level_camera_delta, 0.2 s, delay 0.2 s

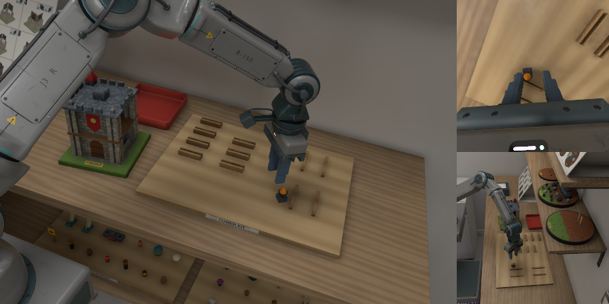R 163 594 679, -1 100 0, -29 0 96, 32. Camera 685, 6 63 78, 100 -9 0

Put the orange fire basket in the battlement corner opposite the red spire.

R519516491500498500500
